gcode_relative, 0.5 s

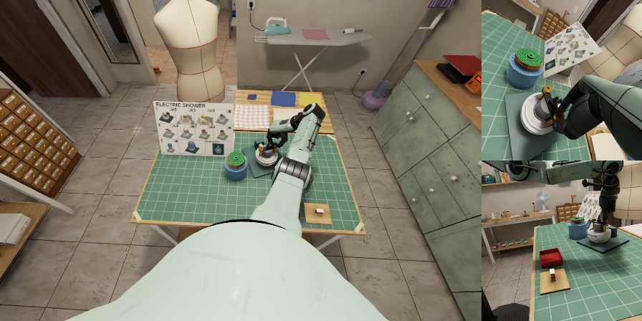R 748 -144 1007, -1 0 -100, 47 88 -1, 8, tips 20 36 148, 22 74 150, 9 53 78, -14 50 70. Camera 104 3 1750, 58 3 -81, 5 -100 0

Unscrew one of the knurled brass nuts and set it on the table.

G91 G1 X0.0 Y-0.1 Z0.0 A0.1 B-0.1 C8.2 S0.0
M100 (middle) 0.0 1.0 -0.7
M100 (ring) 0.0 0.8 -1.5
